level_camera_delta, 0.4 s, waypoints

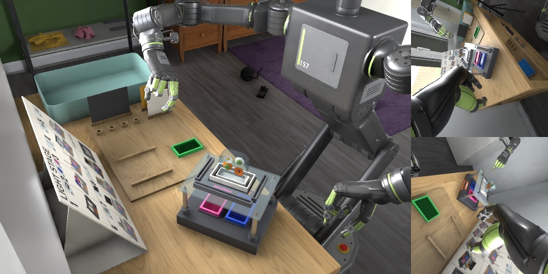R -130 569 889, -31 90 -30, 73 2 -68, 64, tips 15 7 124, 24 86 126, 6 86 125, -10 40 66, -21 39 59. L 281 632 507, -39 86 -34, 65 0 -76, 12, tips 15 -27 124, 15 -66 125, 7 -43 74, -10 -40 66, -21 -39 60. Base. Camera 1567, 0 62 79, 100 -1 0

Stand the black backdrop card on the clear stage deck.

R441513562500510501486t500507500i500492500m500492500r500500500l501499500 L500500500500500500501t500500500i500500500m500500500r500500499l500500500 B500500500
